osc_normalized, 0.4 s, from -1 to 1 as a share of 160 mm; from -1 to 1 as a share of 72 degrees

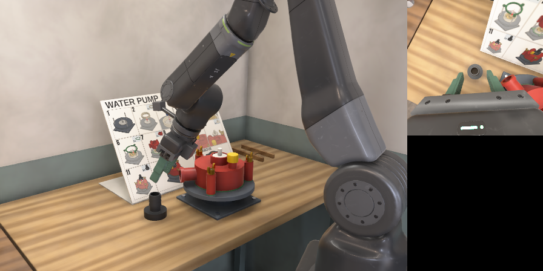R 542 -116 121, 47 5 -88, 10 -100 0, 54. Base. Camera 36 652 484, 43 -86 -28, -89 -46 1

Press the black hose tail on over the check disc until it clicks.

[0.002, 0.009, -0.073, -0.004, -0.002, 0.013, 0.02, 0.000, 0.000, 0.000]
